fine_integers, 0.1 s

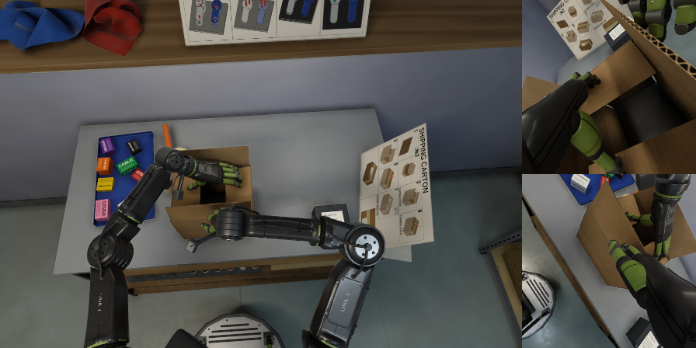R 382 -39 285, -31 -15 -94, 84 41 -35, 29, tips 55 104 74, 27 144 97, 5 153 103, -15 143 99, -40 123 85. L 595 7 185, 0 -1 -100, -3 100 -1, 96, tips 12 36 107, 21 -130 107, 3 -132 106, -13 -131 104, -31 -125 83. Base. Camera 124 -110 1237, 44 -4 -90, -6 -100 1
38241,-3926,28510,-15512,-24755,4427,2943,5516,10391,7417,2681,14364,9675,545,15303,10276,-1549,14346,9904,-3992,12254,8531,59488,681,18506,-438,31368,-191,9600,1217,3576,10659,2097,-12982,10682,329,-13233,10634,-1255,-13065,10436,-3075,-12504,8297,0,0,0

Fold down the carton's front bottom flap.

40738,-4390,28503,-15564,-24736,4426,2961,5526,10391,7408,2669,14297,9718,476,15346,10225,-1765,14437,9731,-4032,12274,8521,59447,891,17999,-422,31423,-47,9600,1329,3633,10567,2125,-12961,10739,448,-13004,10898,-1244,-13091,10471,-3149,-12448,8349,-6,4,1
